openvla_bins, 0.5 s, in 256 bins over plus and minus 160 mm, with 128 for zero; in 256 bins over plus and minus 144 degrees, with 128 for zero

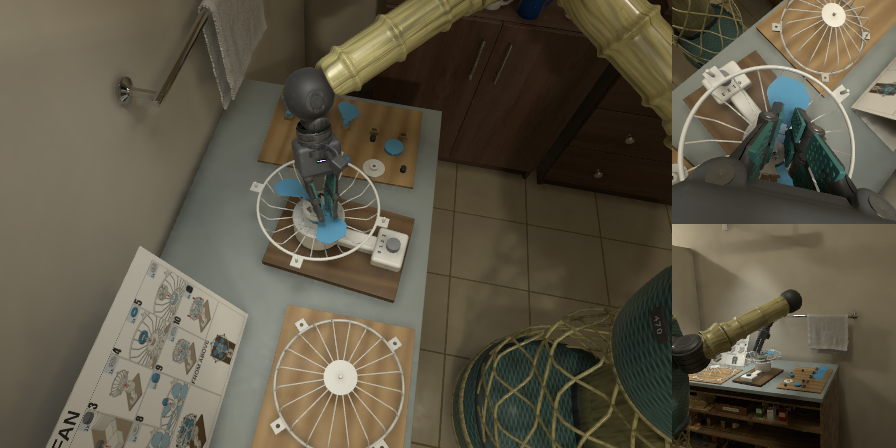R -23 -34 892, 10 80 59, -95 26 -19, 13. Base. Camera 939, 4 -50 -86

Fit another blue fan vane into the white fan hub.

128 133 136 129 127 128 1 128 128 128
